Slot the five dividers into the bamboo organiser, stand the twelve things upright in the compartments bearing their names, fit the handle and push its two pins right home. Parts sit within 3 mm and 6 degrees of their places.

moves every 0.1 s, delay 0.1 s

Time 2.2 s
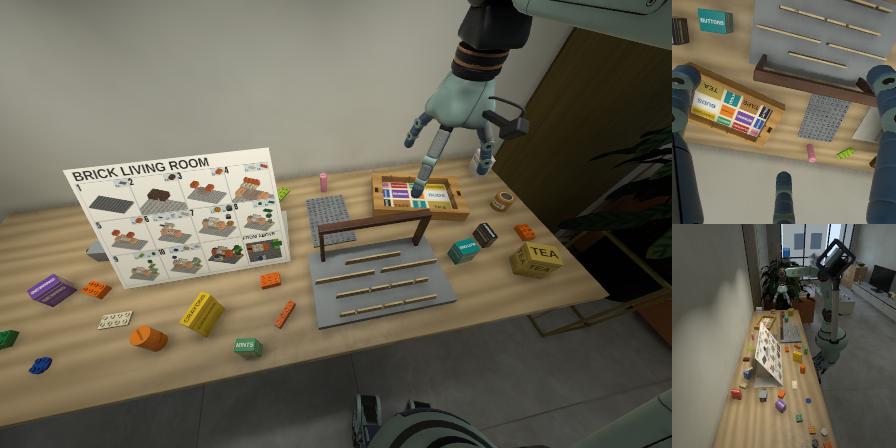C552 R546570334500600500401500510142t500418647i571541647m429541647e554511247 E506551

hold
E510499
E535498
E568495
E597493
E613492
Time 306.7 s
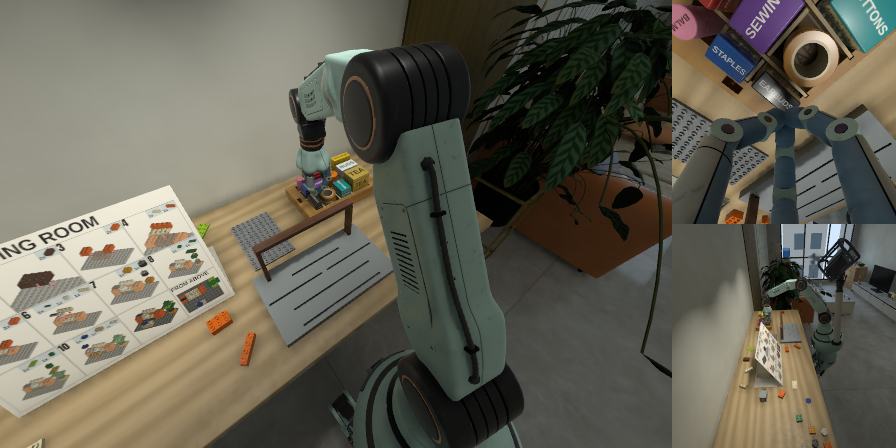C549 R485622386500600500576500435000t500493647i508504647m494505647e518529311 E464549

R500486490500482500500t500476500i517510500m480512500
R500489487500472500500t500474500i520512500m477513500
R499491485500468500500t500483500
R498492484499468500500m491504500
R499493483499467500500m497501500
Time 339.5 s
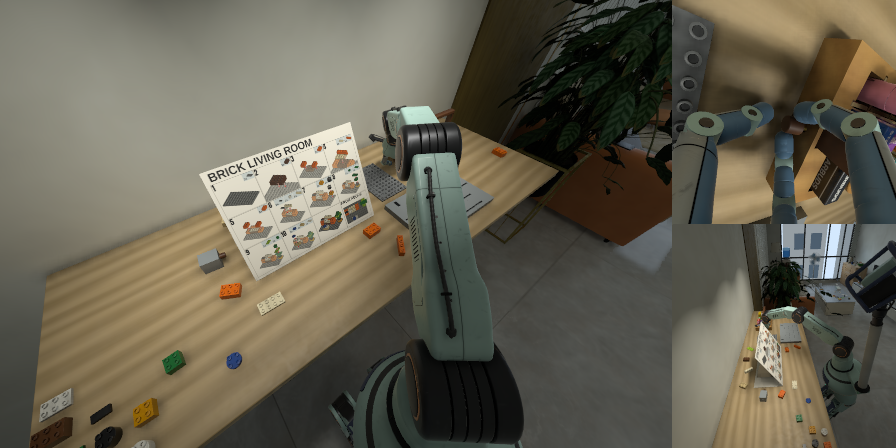C549 R560642456521586546582459540024t500480646i517509646m483510646e543564344 E464549

Rt500499500
hold
R500497499
R501494499
R501493498
R499494497
R495496495500499501500
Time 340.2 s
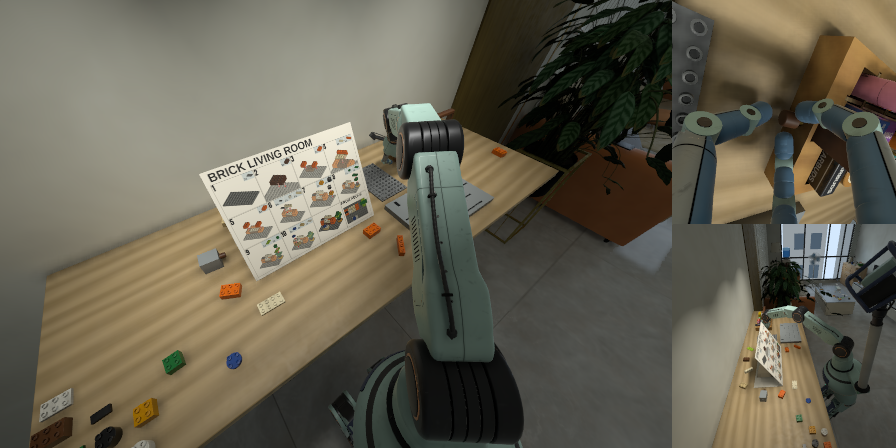C549 R561640456521586546582459540025t500480646i518510646m482510647e543562343 E464549

R491499494499498502500
R492505496
R495510499
R497507501
hold
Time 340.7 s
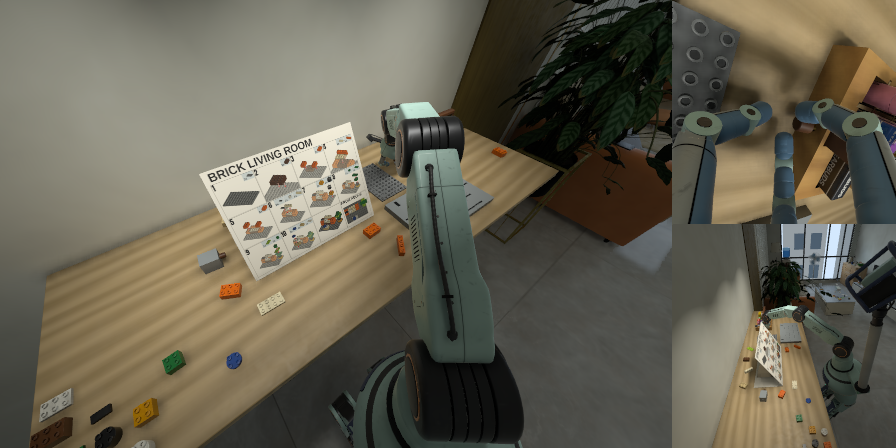C549 R557642454519587546582460542025t500479646i518510646m482510647e542560342 E464549

hold
Rt500505500i496498500m504498500
hold
Rt500505500i496498500m504498500
Rt500505500i496498500m504497500
Rt500505500i496498500m504497500
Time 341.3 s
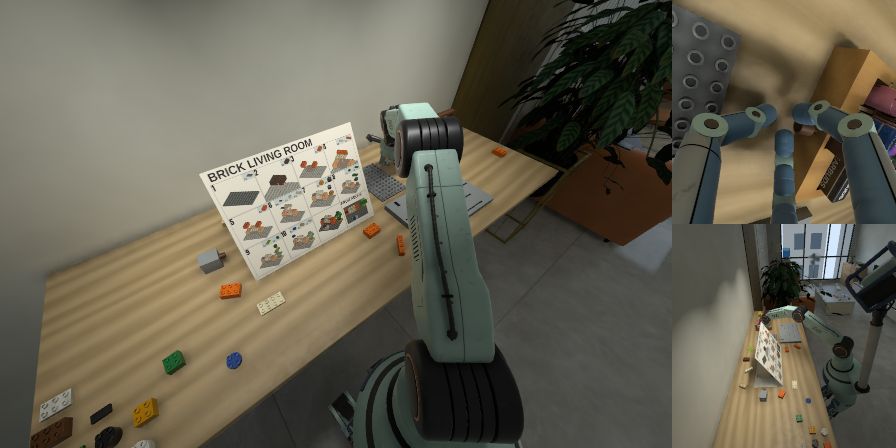C549 R557642454519587546582460542017t500484646i514508646m485509647e542561343 E464549

Rt500505500i496498500m505497500
Rt500505500i496498500m505498500
Rt500505500i496498500m505498500
Rt500505500i496497500m505497500
Rt500504500i495497500m505497500
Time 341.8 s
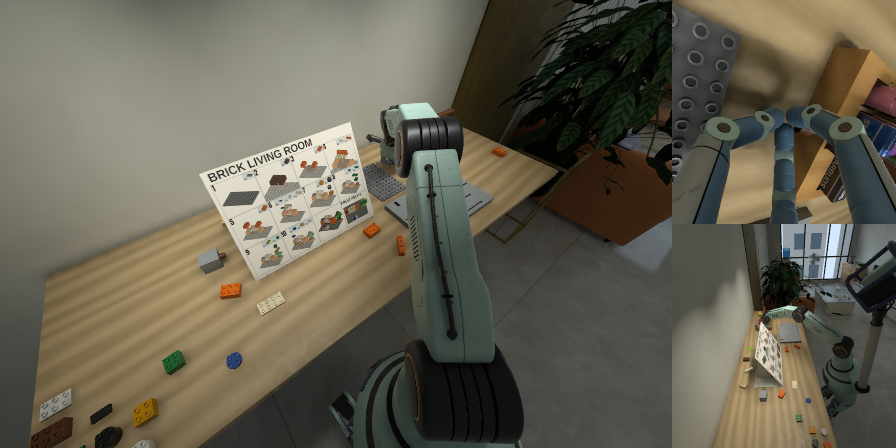C549 R557642454519587546582460542003t500492647i509505647m492505647e542561343 E464549

Rt500501499i498499499m502498499
Rt500505497i494496496m507496496
Rt500506497i494496496m507496496
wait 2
R503500502
R505500503
R505501503
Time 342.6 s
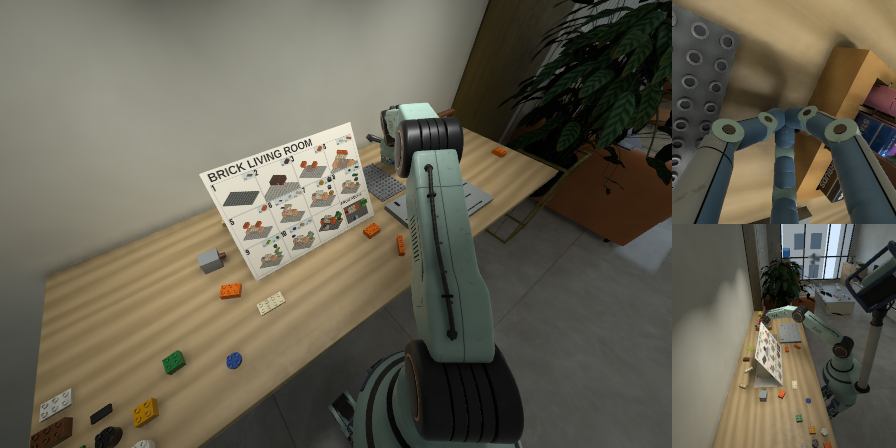C549 R558642455519587546582460542000t500494647i507504647m494504648e542561343 E464549

R504499503
R504498502
R504499502
R504500502t500505498
R504500502i494497498m506497497
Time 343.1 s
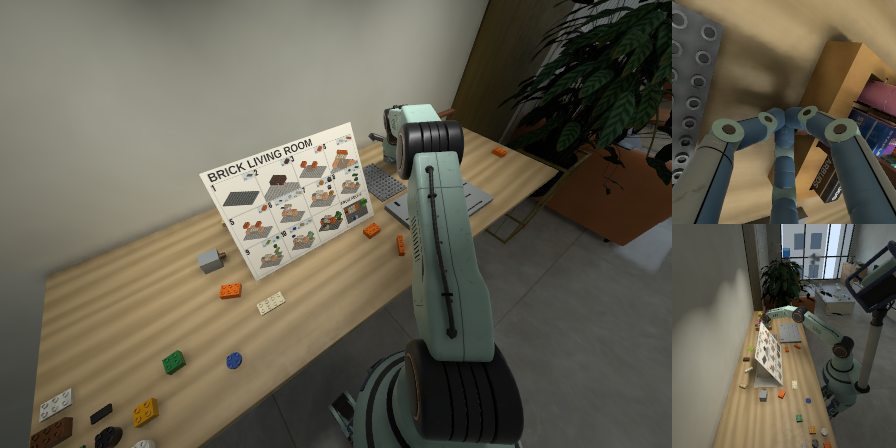C549 R560642456518587546582460542000t500493647i507504647m494504647e543563344 E464549

R503500502t500505497i494498497
R503500502m505499497
Rt500505497i495498497
hold
R501500500
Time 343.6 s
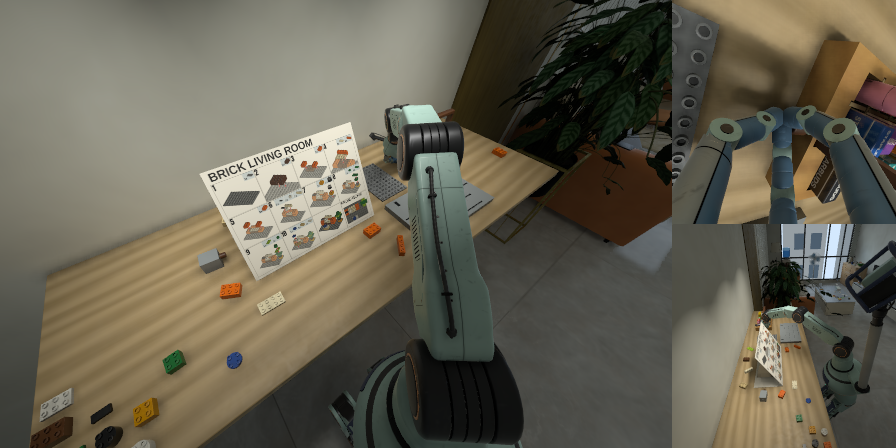C549 R560641456518587546582461542000t500492647i507502647m493502647e544563344 E464549

R496499497t500505497
R491495493m505500497
R492482492i495498498
R496469491t500503498m504499497
R498463481498500501500t500494500i504503500m497503500
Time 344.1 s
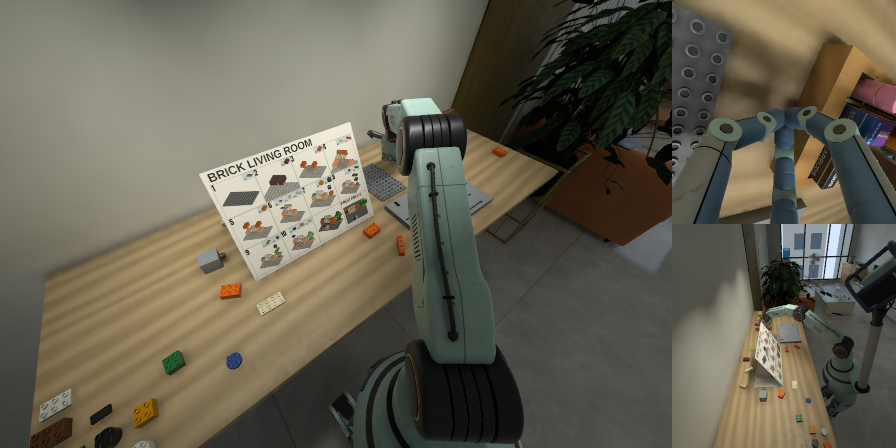C549 R557636453519587546581460542000t500493646i507504647m493504647e542559341 E464549

R498463468497500501500t500483501i518511501m482511502
R497467458497501501500t500468501i527516500m477514501
R496474452497501501500t500475500i524514500m475514500
R497477450496500501500t500483499m484509499
R497478450496500501500
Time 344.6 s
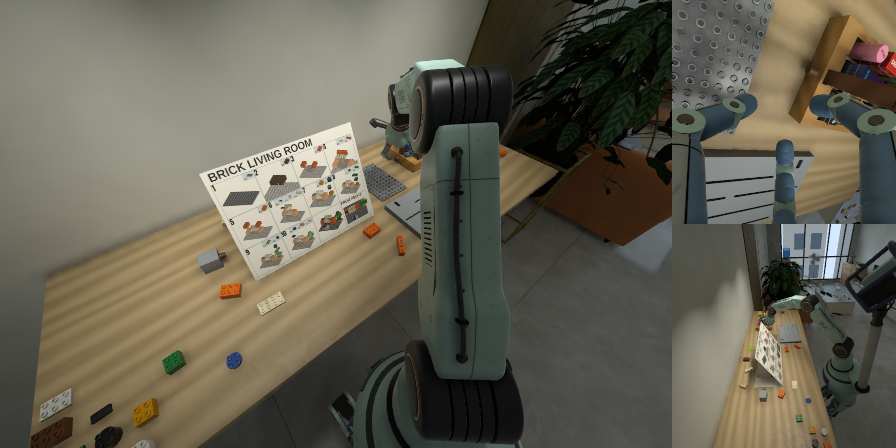C549 R556619433517589543582463543056t500463647i531518647m470518647e540537326 E464549

R495479450496501502500
R492479449495501502500m499500500
R488480449495500501500
R483483451496500501500t500501500i500499500m501499500
R477486453495501502500
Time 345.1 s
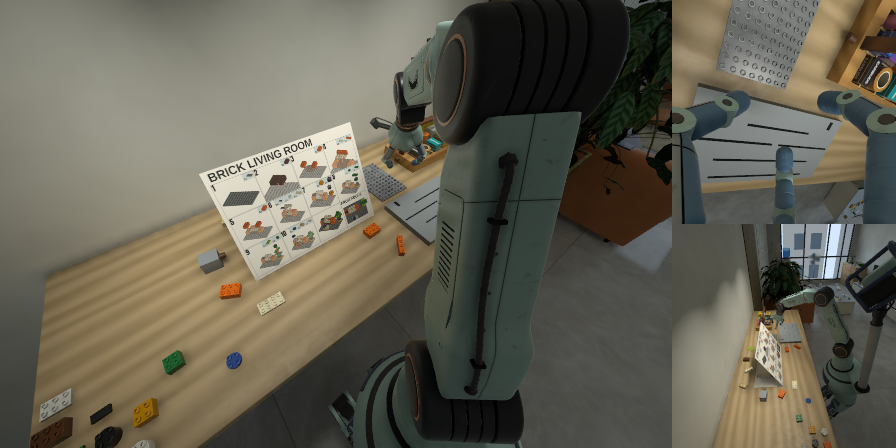C549 R551607405515591537583468545066t500459647i535521647m465521647e538520303 E464549

R472488455495501502500
R468491458496500501500
R463494460496500501500
R459496463495500502500
R457498466495500502500
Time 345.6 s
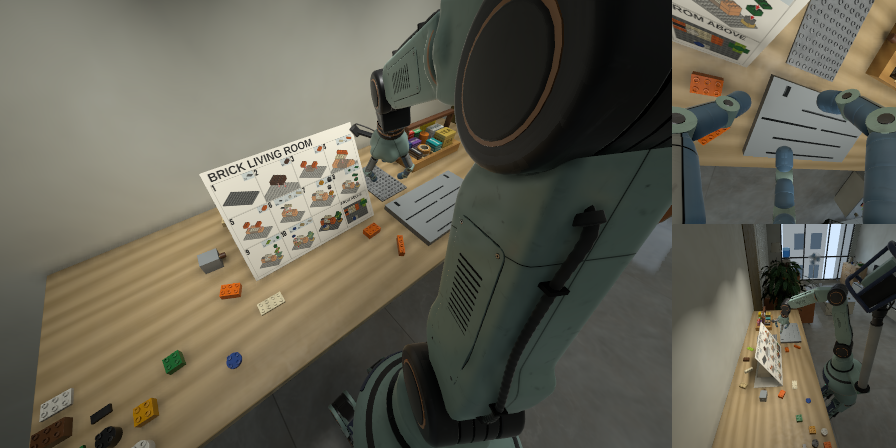C549 R534602382513594532584472546064t500460647i535520647m466520647e534513282 E464549

R455500467496501502500
R455501468496501502500
R454500467496500502500
R455500468496500502500
R455501469496500502500
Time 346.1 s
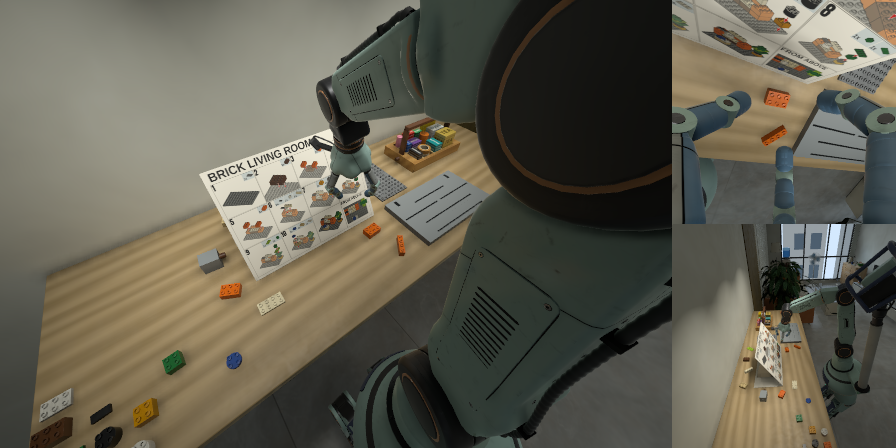C549 R510601363511596526585478547064t500460647i535520647m466520647e534511273 E464549

R455501469496500502500
R455500468496500502500
R455500468496500502500
R455500468496500502500
R454500468497500502500
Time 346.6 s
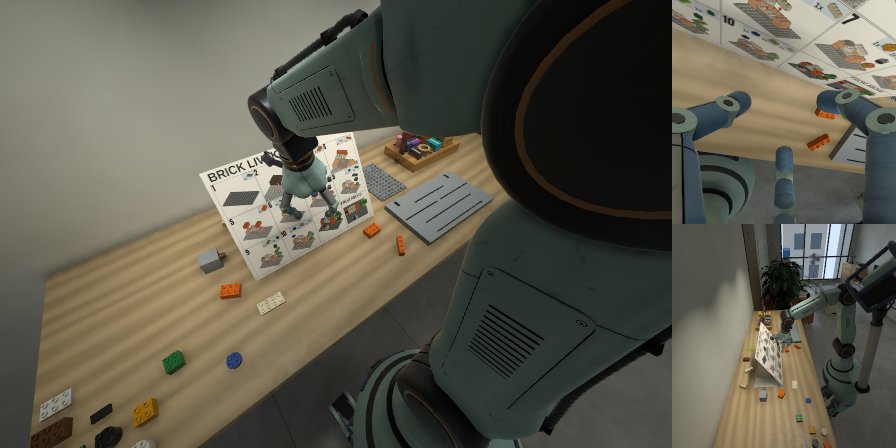C549 R485602346509598520586483548064t500460647i535520647m466520647e533511271 E464549

R454501468497500502500
R454501468496500502500
R455500469496500502500
R455501469496500502500
R453502470496500502500
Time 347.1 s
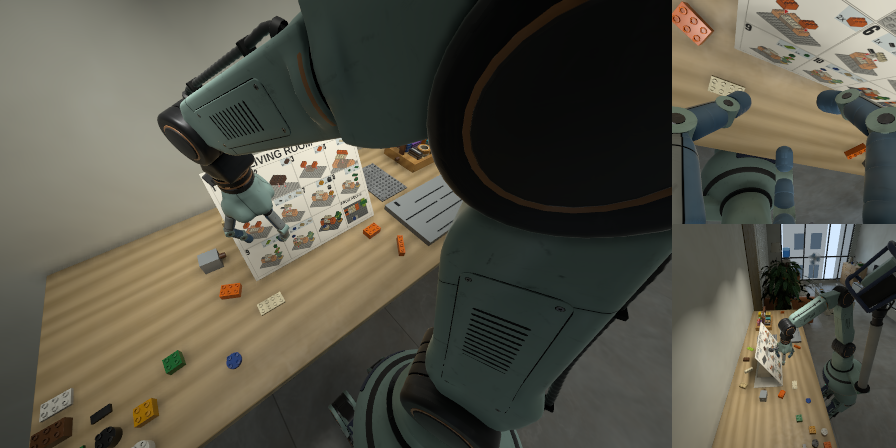C549 R461601328506599515586487549064t500460647i535520647m466520647e527512274 E464549

R451504473496501502500
R449508482496501502500
R448513492495500502500
R449518506495500503500
R454522519496500503500
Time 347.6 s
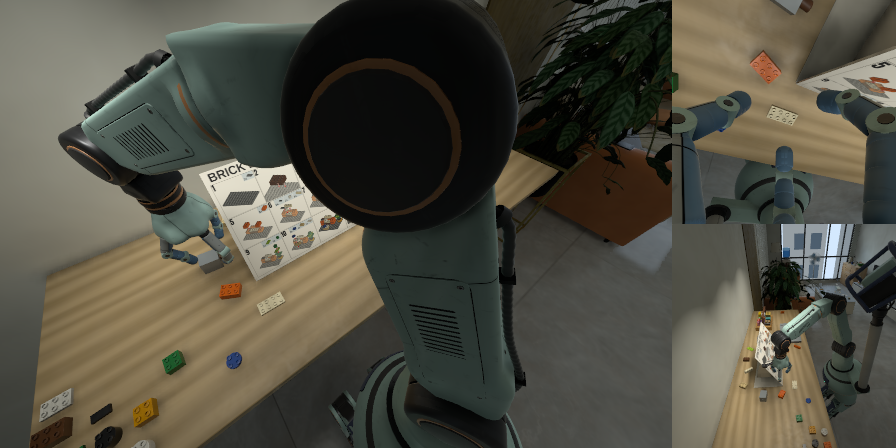C549 R434606318504600507587493549064t500460647i535520647m466520647e510518280 E464549

R461526530496500503500
R467529535497500503500
R476535531498500502500
R483540523
R490537514500500501500
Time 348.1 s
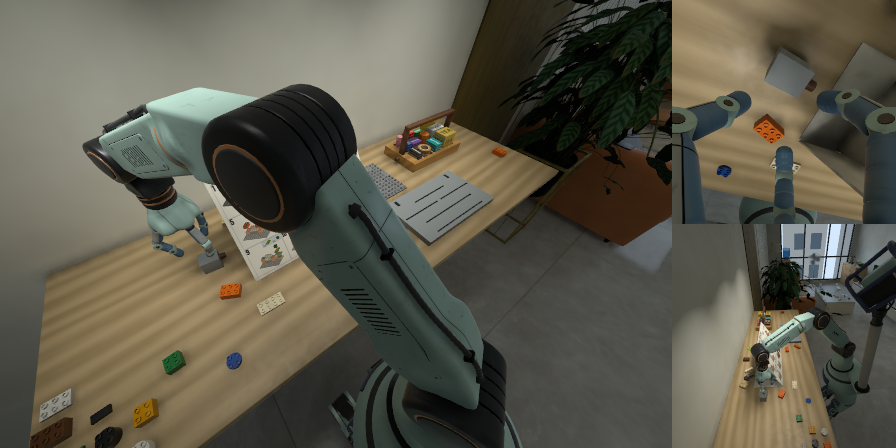C549 R416622333501600501587498549064t500460647i535520647m466520647e490533292 E464549

R496527505
R500515501500500501500
hold
hold
hold
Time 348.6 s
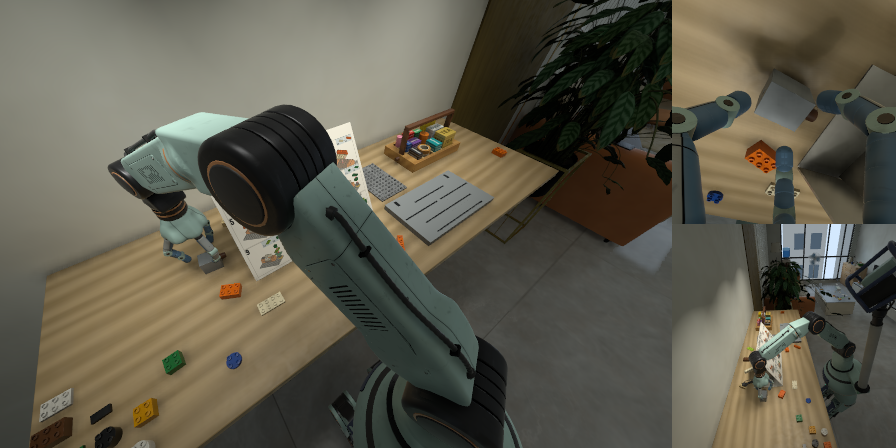C549 R414632335501600500587499549064t500460647i535520647m466520647e486539296 E464549

R500508500
R500515501500500501500
R500518501
R500515500
R500509500
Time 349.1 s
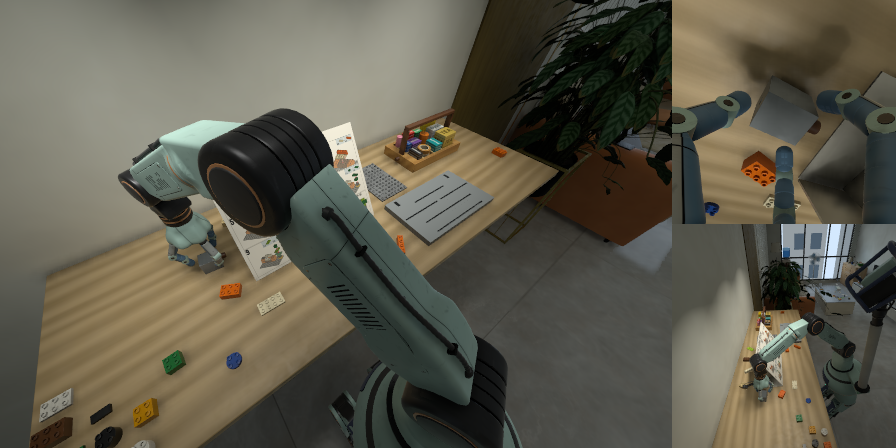C549 R414638336500600500587500549064t500460647i535520647m466520647e485540297 E464549

R500503500
hold
Rt500505500i495497500m505497500
hold
Rt500505500i495497500m505497500
Rt500505500i495497500m505497500
